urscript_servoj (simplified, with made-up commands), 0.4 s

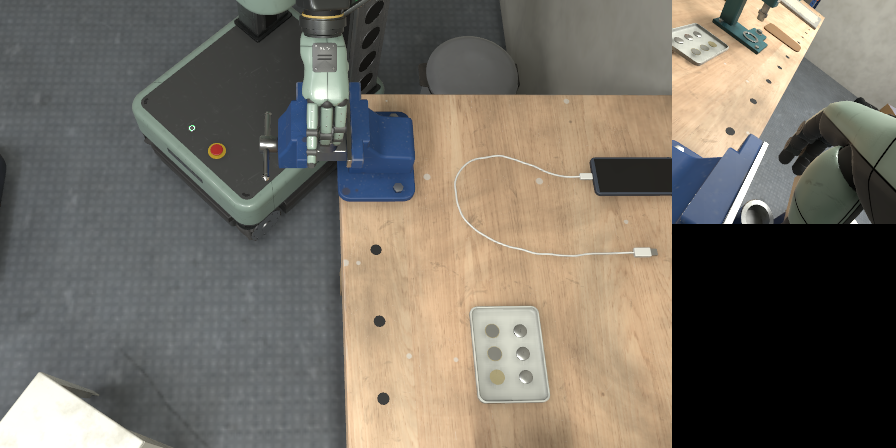R joints -70 107 9 25 -17 -69 25, 268 492 148, 5 6 -100, 70 71 8, 67, tips 18 5 125, 21 88 126, 4 86 126, -18 145 97. Torso joints 587. Camera 718 871 1116, -31 -24 -92, -69 72 4
servoj([-1.2223, 1.8647, 0.009, 0.025, -0.2963, -1.2042, 0.4434])
rq_move(76)
set_thumb([0.018, 0.005, 0.125])
set_index([0.021, 0.088, 0.126])
set_middle([0.004, 0.086, 0.126])
set_ring([-0.018, 0.145, 0.097])
set_torso([0.587])

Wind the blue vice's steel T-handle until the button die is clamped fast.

servoj([-1.1550, 1.8944, 0.011, 0.027, -0.2098, -1.2981, 0.4984])
rq_move(120)
set_thumb([0.015, 0.017, 0.125])
set_index([0.021, 0.084, 0.126])
set_middle([0.004, 0.081, 0.126])
set_ring([-0.013, 0.102, 0.121])
